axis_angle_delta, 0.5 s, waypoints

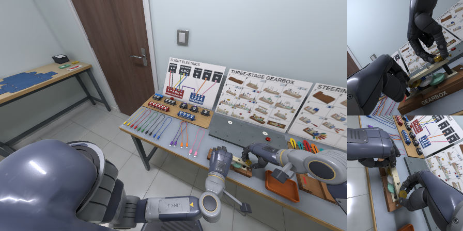R 437 -169 80, 0 -1 -100, 69 72 -1, 16, tips 15 31 124, 24 62 125, 6 62 125, -10 40 60, -21 40 54. L 435 -66 72, 77 -2 -63, -63 1 -77, 0, tips 21 -44 80, 17 -46 124, 6 -43 74, -10 -40 66, -22 -38 60. Base. Camera 104 33 573, 64 31 -70, 43 -90 0

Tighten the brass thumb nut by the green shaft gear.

right position: 0.0 0.1 0.0; rotation: 0.01 0.01 -1.00 21.1; gripper: 0.0; thumb: 0.3 2.6 -1.0; index: -0.2 -1.3 -0.5; middle: 0.0 -1.2 -0.5; ring: 0.0 0.2 -0.4; little: 0.0 0.2 -0.4
left position: 0.0 0.1 -0.8; rotation: 0.49 0.86 0.10 0.9; thumb: 0.1 -0.1 0.1; index: 0.4 1.3 -0.6; middle: 0.0 0.0 0.1; ring: 0.0 0.0 0.0; little: 0.0 0.0 0.1
base: 0.0 0.0 0.0
